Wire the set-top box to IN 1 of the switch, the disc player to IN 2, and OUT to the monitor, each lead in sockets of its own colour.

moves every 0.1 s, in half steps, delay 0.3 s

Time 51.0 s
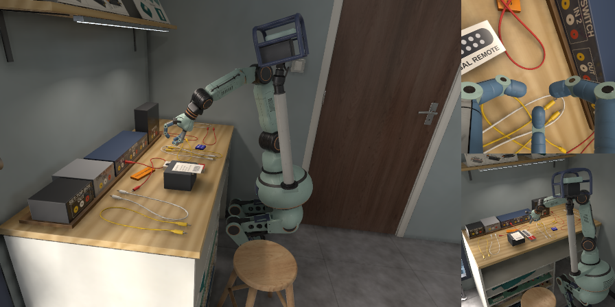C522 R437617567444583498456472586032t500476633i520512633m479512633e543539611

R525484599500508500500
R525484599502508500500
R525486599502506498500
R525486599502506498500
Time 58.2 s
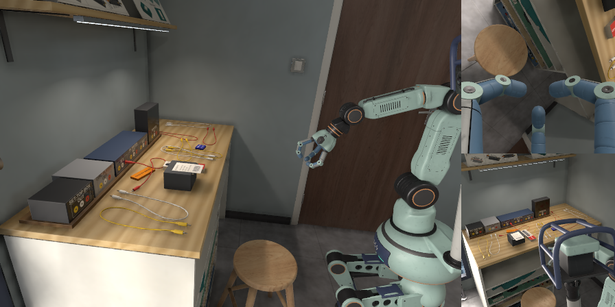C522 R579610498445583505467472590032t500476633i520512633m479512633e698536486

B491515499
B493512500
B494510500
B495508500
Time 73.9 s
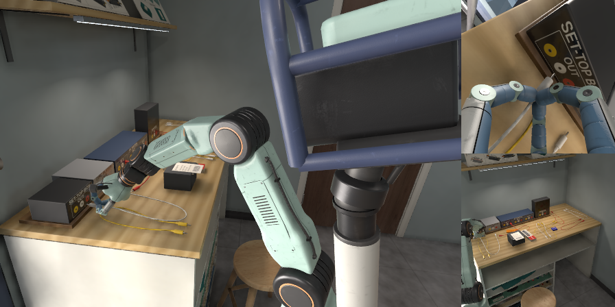C522 R396634439432573509475465590001t500490633i504503630m492506633e502550389

R488500501
Rt500511492i490494492m515490487
Rt500512491i489493491m516489486
Rt500511492i490494492m515490487
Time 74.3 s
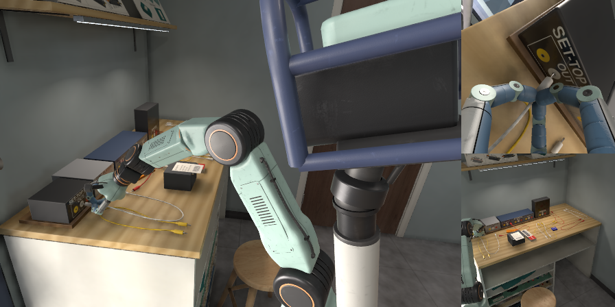C522 R393634440432573509475465590001t500490633i504503630m492506633e501551390

Ri491495493m514491488
Rt500510493
hold
R498500500
hold
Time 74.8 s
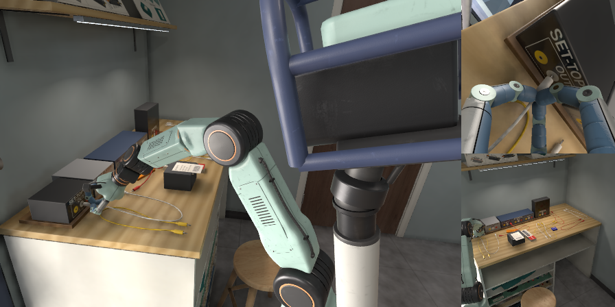C522 R392634440432573509475465590001t500490633i504502630m492506634e500551390

Rt500511492i490494492m515490487
Rt500512491i489493491m516489486
Rt500514490i487493489m518488484
R494500501t500514489i486492488m518488483
R480500500500502498500
R472500501500504498500
hold
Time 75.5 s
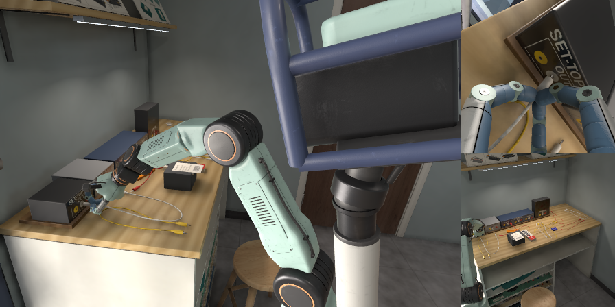C522 R392634440432573509475465590000t500490633i504502630m492506634e500551390

R490502501
R502502500500500500500
R512500499
Rt500513490i488493490m517489484
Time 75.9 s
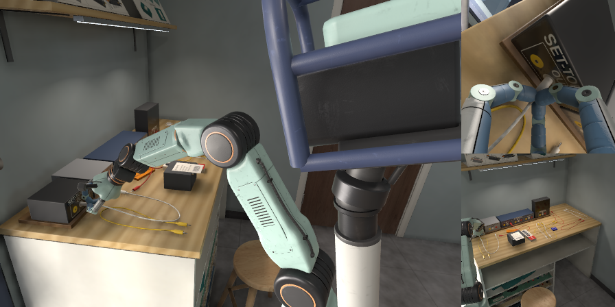C522 R390633440433573510476466591000t500490633i504502630m492506634e499552391

Rt500515489i486492487m518488482
hold
hold
Rm518487482
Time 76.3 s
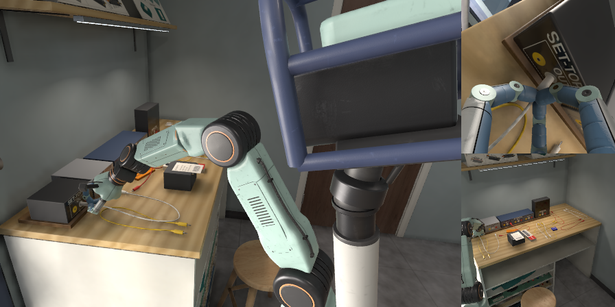C522 R391633440433573510476466591000t500491633i504502631m493506634e500552390

hold
hold
hold
hold
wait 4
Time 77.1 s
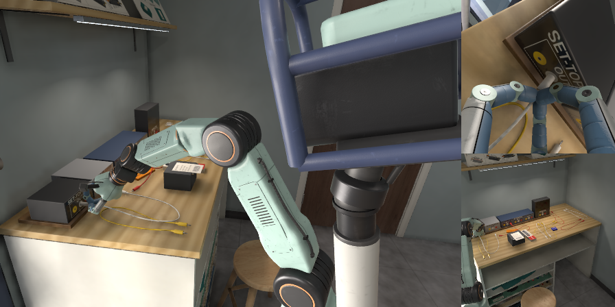C522 R391633440433574510476466591000t500491633i504503631m493507634e500552390

hold
hold
hold
hold
hold
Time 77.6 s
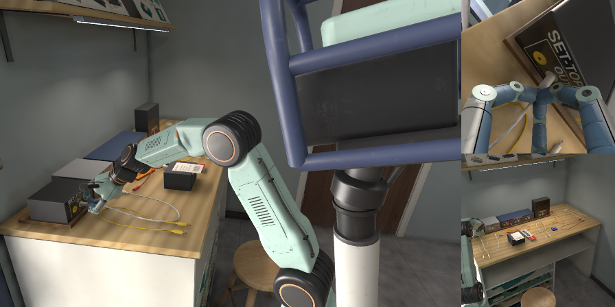C522 R391633440433573510476466591000t500491633i505503631m493506634e500552390

hold
Ri485491486
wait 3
R498502500t500509492i491495490m512491487
Rt500496498i504502498m499498495
R498500500t500487500i514508501m488504499
R502490500t500484502i516509503m486506500
R506480503t500489501
R513476517500494498500i506504501
R519478538498486496500m498501500
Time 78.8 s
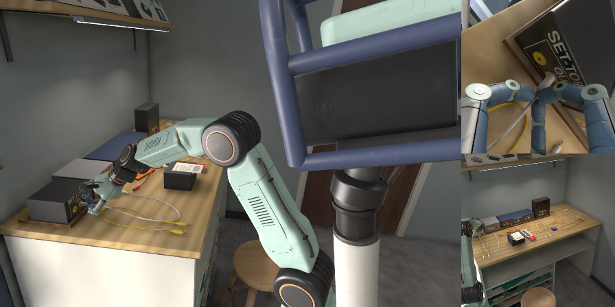C522 R391632440433574510476466591025t500478633i517509632m483510632e500551390

R530484565499476492500
R538492586499470490500
R544498594501468490500
R544504596501466490500
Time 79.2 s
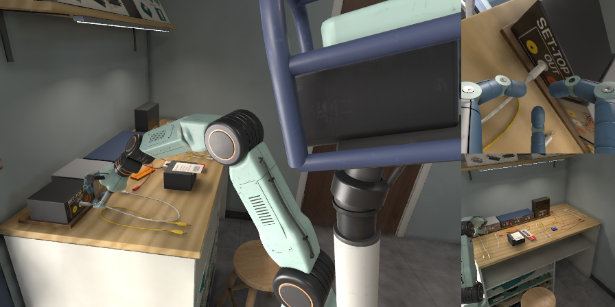C522 R396628448435576503466467588032t500476633i520512633m479512632e500552394

R540516586501466490500
R534530573501470492500
R523532552503478494500
R515528531502486496500
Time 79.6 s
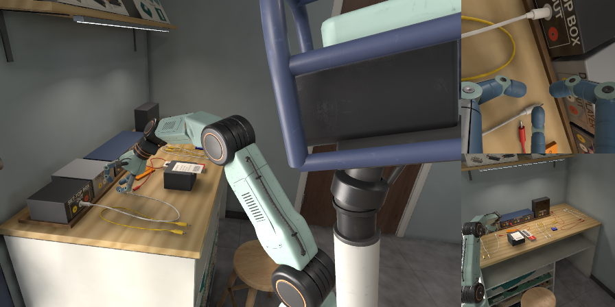C522 R405629468442581488442470576032t500476633i521512633m479512632e497561410

R507516515500492498500
R502506504500498498500
R500500500
hold
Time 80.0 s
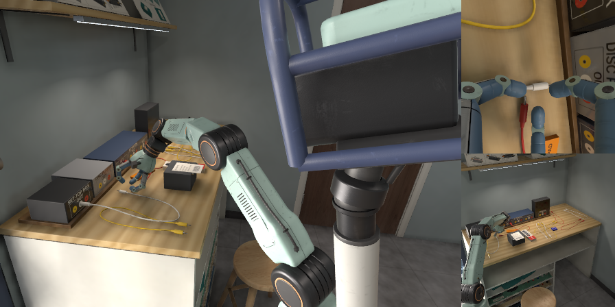C522 R409635475447582481432472568032t500476633i521512633m479512632e495569419

R498502500t500506500i496497500m504498500
R488514495
R479524490500502500500t500505500i496498500m504498500
R481528490500504500500t500504500i495498500m504498500
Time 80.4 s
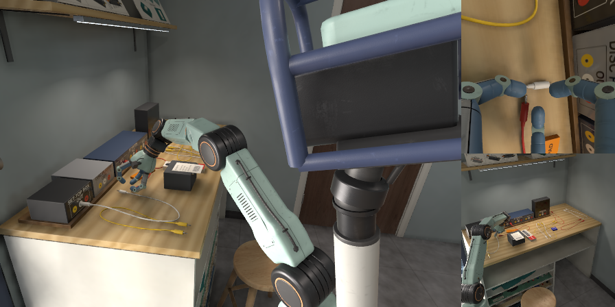C522 R409635475447583482432472568030t500477633i520511633m480512632e495569419

R489528493500504500500i495498500m504498500
R496520496t500503500i496497500m504498500
R498512500t500504500i496497500m504497500
R500506500t500504500i496497500m504497500
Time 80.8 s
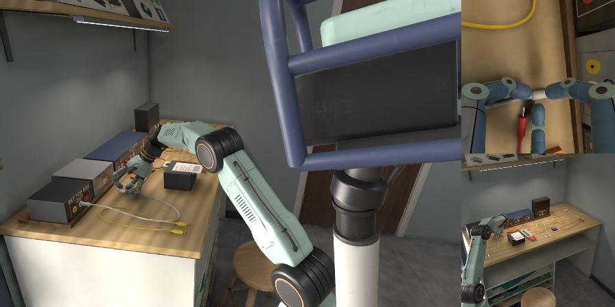C522 R406642474447583483434472569017t500483633i514508633m485509632e493571419

Rt500504500i495498500m504497500
Rt500500499i499500499m501499499
R500500500t500504497i494497496m506496496
R500492500
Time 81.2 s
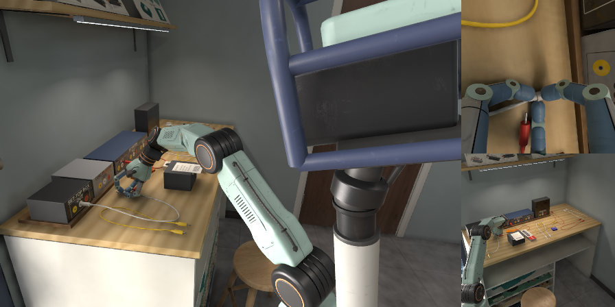C522 R406642474447583483434472569010t500487633i511506633m488507633e493571419

R500480500m506496496
R500470502t500503498i496498498m505497496
R499468506t500503499m505497497
R501468512t500504498i497498498m506497496
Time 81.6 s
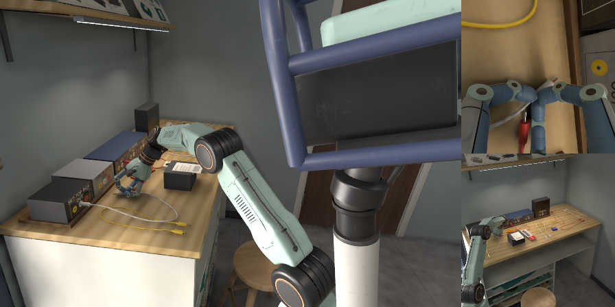C522 R406640474447583483434472569003t500489631i506503630m491505632e493570419

R501472514t500505498i496498498m507496496
R499484508t500505497i495497497m508495495
Rt500506497i494497497m508495494
R500500500t500507496i494496496m509494493
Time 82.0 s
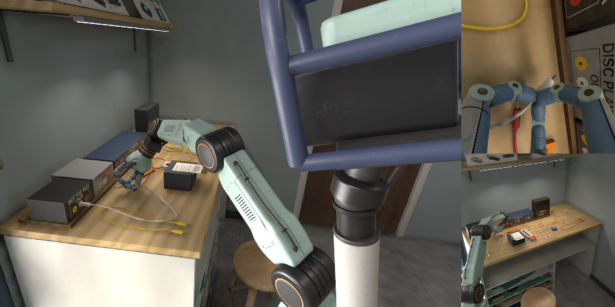C522 R406634476447583483434472569002t500490632i505503629m491506632e494571420

Rt500508495i493496495m510493492
R500498502500502500500i492495494m511493491
R501488514502506502500t500509494i491495494m512492491
R501476530503510506500i491495493m513492490
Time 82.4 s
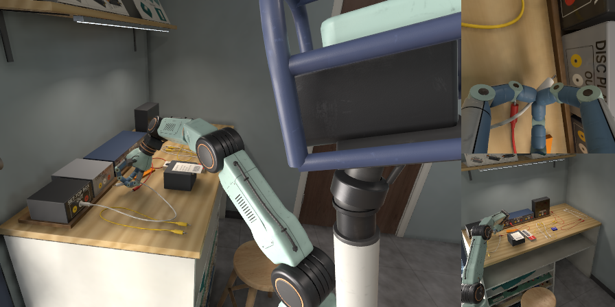C522 R406633476447583483434472569001t500490632i505503630m491506633e494571420

R502472550505514509500
R502476570509520511500
R502484585511524513500
R502494591511524511500t500511493i490494492m514491488
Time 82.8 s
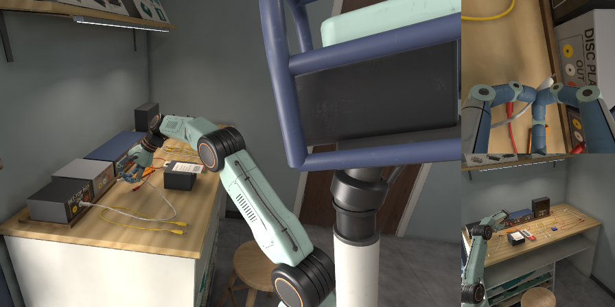C522 R406628485442581491442466574001t500490633i504502630m491506633e495571421

R500504592511522511500t500512491i488493490m515490486
R498514586513522511500t500513491i487492489m517489485
R496520570511520509500t500513490i486492488m517489484
R492524547509516507500t500514490m518489484
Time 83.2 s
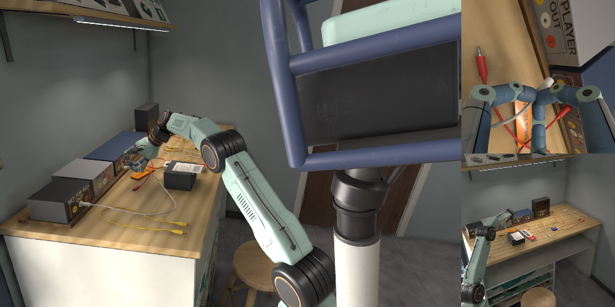C522 R406627502436576505456458579001t500490633i504503630m491506633e496576428

R490526523508512505500
R490522505506508505500t500513491i487492489m517489485
R494512499504504502500t500512491i488492490m516490486
Rt500510492i489493492m514491488
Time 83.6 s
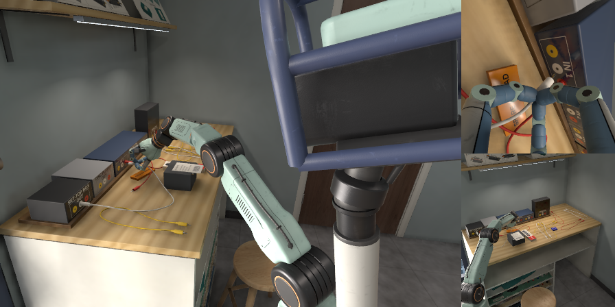C522 R404632514433572518468450581001t500491633i504503631m492506634e495580431

hold
R500500500
hold
R492502501500500502500
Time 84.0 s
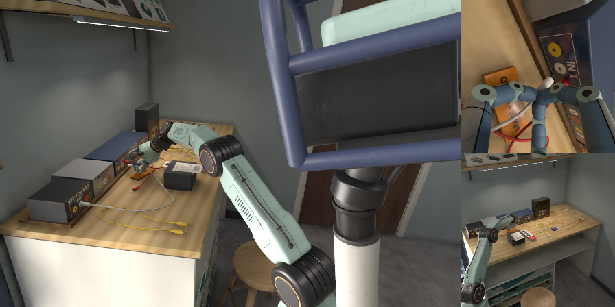C522 R404633514433571521470448580001t500491633i504503631m492506634e495579430

R486502501500500504500
R484502501
R486500501
R488500501
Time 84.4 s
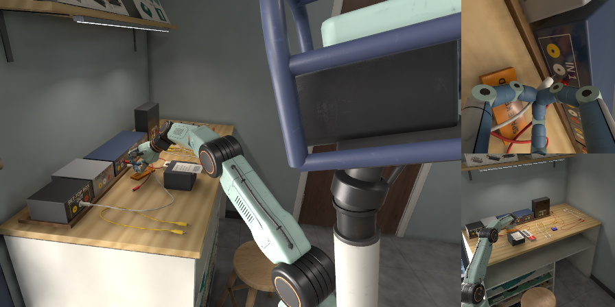C522 R402634514432570521471448580001t500490633i504503631m492506634e494581430

R488500501
hold
Rt500512491i488493490m516490486
Rt500513490i487492488m517489484
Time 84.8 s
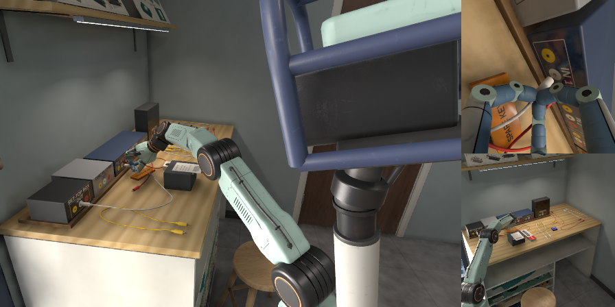C522 R400634514432570521471448580001t500490633i504503631m491506634e493583431

Rt500515489i485491487m519488483
R492502499
R480502500500502500500
R472502501
R476500500
hold
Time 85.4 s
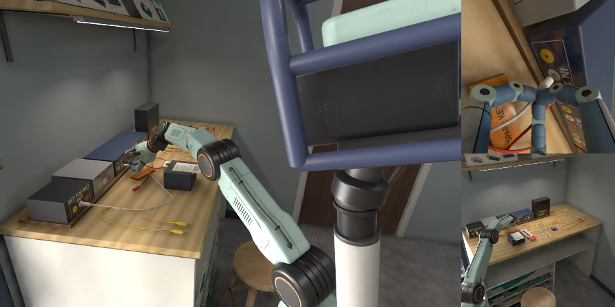C522 R399634515432570521471448581000t500490634i504502631m491506634e492584432

R496504500
R506502499
hold
R504502500t500514489i487492488m518490484
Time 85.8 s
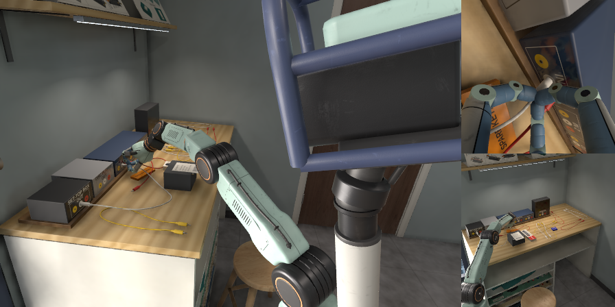C522 R397633515432570521472448581000t500490634i503502630m491505634e492586432

Rt500515488i486491487m519489482
Ri485491486m520488481
Rm520488482
Rt500508492i492495492m513492487
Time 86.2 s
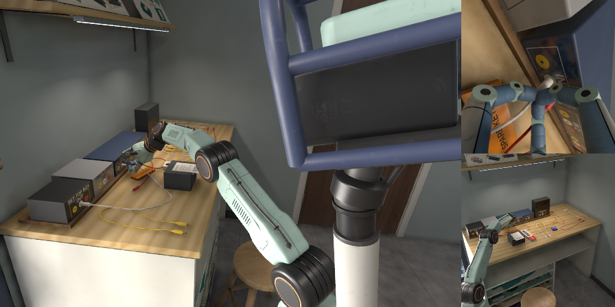C522 R397634514432570521472448581000t500491634i503503631m491505635e492585431

R502502500t500496497i506503499m499500495
Rt500487499i516509502m489506498
Rt500485500i517510502m487507499
Rm486507502
R500500502t500496500i506503501m489506501
Rm491504501
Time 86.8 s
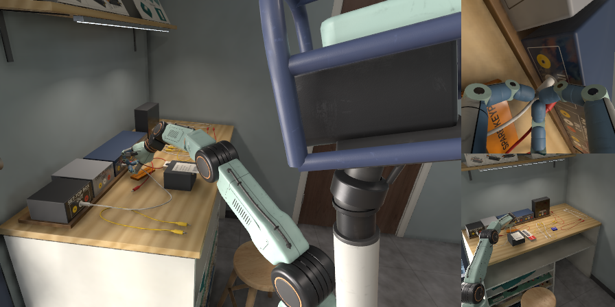C522 R397634514432570521472448581020t500480633i515509632m486509631e492585431

Rm494503501
hold
hold
Rm498501502
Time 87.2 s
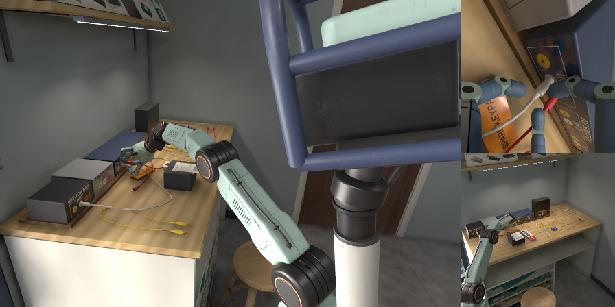C522 R397634514432570521472448581034t500476633i520512632m476514632e492585431

R500498500m499500502
R502492498i501501500m500500502
R504482496
R511476487498494498500m501499501
R518476476494486495500m503498499
R527484466493476493500i499500500
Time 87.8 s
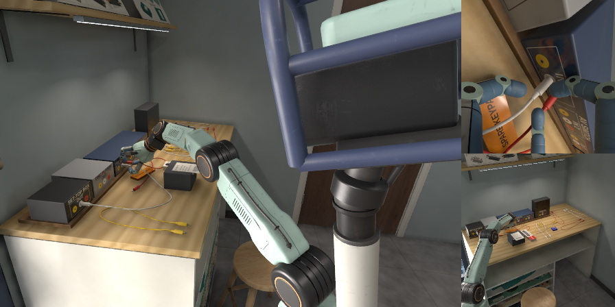C522 R398632514432570521472448581035t500476633i521512633m476514634e492583431

R532492459491470491500
R536496455489468489500
R536498455489468489500
R534504457489468489500
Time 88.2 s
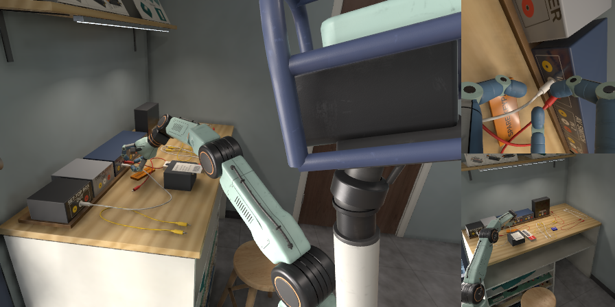C522 R403628507433574507457453577033t500476633i521512632m478512633e495580431

R532510459491466487500
R529518462491466487500
R527526464493468487500
R523530470495472490500
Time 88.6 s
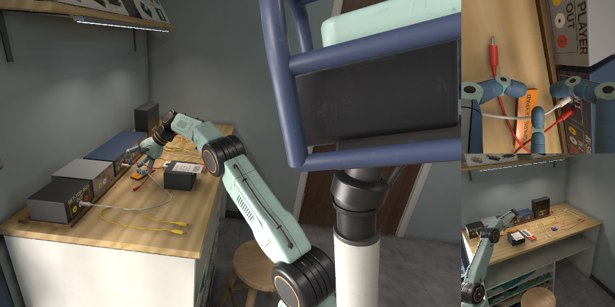C522 R412629495442580484433464565032t500476633i520512632m479512633e496581433

R516524477495478491500
R509516489497486494500
hold
hold
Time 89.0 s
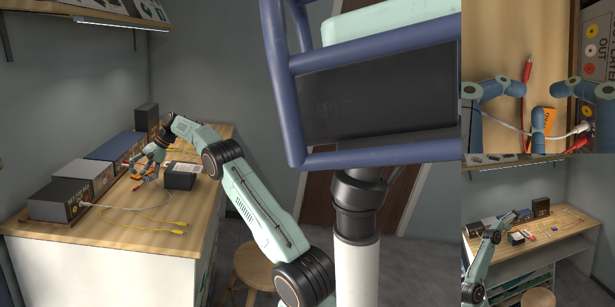C522 R416634490451582472421471554032t500476633i520512632m479512633e496585435

hold
R491514493t500504500i496497500m505498500
R481528488500498500500
R483532490500496500500t500504500i496497500m505498500
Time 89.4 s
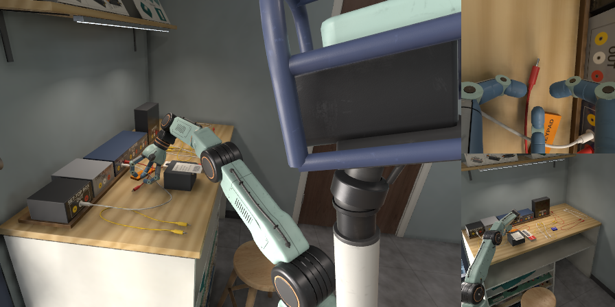C522 R417635489453583470419472552032t500476633i520512632m479512633e495587436

R490528495500496500500t500504500i496497500m505497500
R496520498i496498500m504497500
R500512500t500504500i496498500m504497500
R500506500t500504500i496498500m505497500
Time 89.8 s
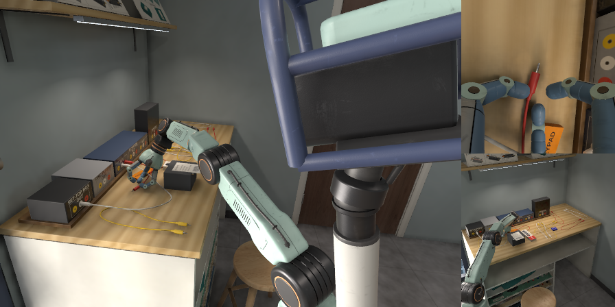C522 R413642487453583469418472550020t500481633i515509633m485509633e493589436

Rt500504500i496497500m505497500
Rt500504500i496497500m505497500
Rt500499500i496497500m502498500
R500492502t500504497i494497496m505496495
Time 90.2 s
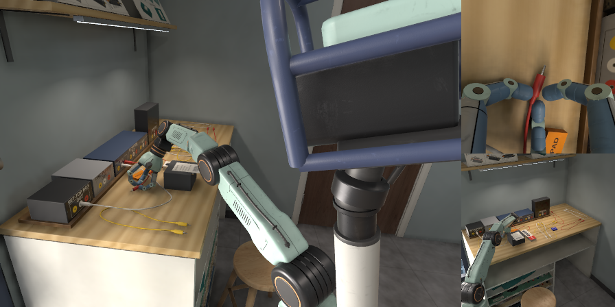C522 R414643487453583469418472550011t500485633i511507633m489507633e493589436

R500482502t500505497m505496495
R500472500i496498496
R500468500t500504498i497498498m505497497
R500468500t500504498i497498498m506496496
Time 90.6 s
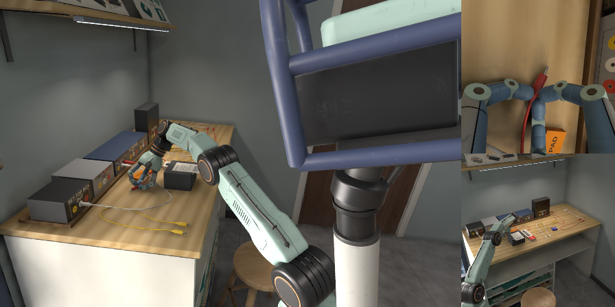C522 R413641487453583469418472550004t500487632i507504631m492505632e493590436

R500474500t500505497i496498498m506495495
R500484500t500505497i495498497m507495494
Rt500506497m508494494
Ri494497496m509494493
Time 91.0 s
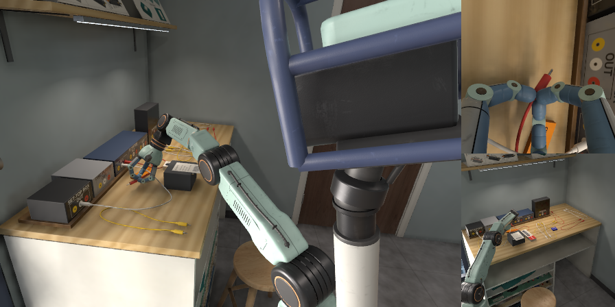C522 R414634487453583469418472550002t500488632i506503630m493505632e494590436

Rt500507496i493497496m510493493
R498498496t500507495i492497495m511492491
R493486483498510500500t500508495i492496495
R489474465494522499500t500509494i491496494m512491490
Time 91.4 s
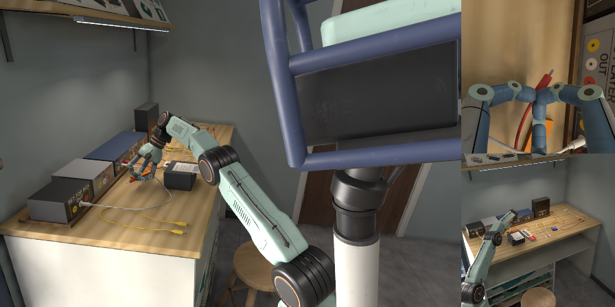C522 R414634487453583469418472550001t500489632i506502630m493506633e494590437

R487472449492530499500i490496493m513491489
R485480438492534501500
R482490432492536501500t500510493i490495492m514490488
R482496430490538501500t500511492i488495491m515490486
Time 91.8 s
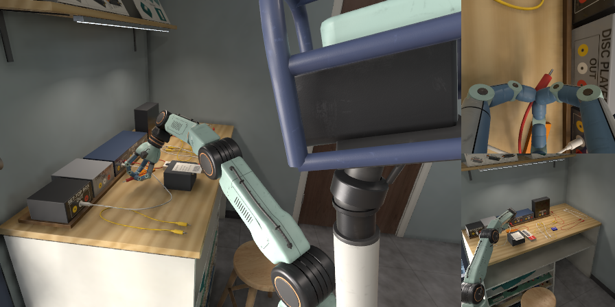C522 R411629481449582473426475562001t500489632i505502630m493506633e494577428

R480500430490538501500t500512492i488494491m516489486
R480500428492536501500
R482500428492536503500t500511493i489495492m515490487
R482502432492536503500t500512491i488494490m516489485
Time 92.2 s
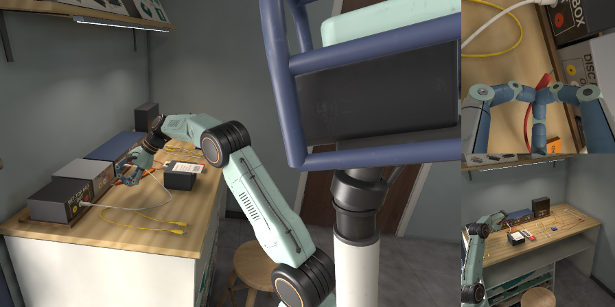C522 R407628466442579482447479582001t500489632i505502630m493506633e498561411

R482510436492536503500t500510493i490495493m514490488
R481518446491534505500
R483522468494528503500
R487524489498520502500
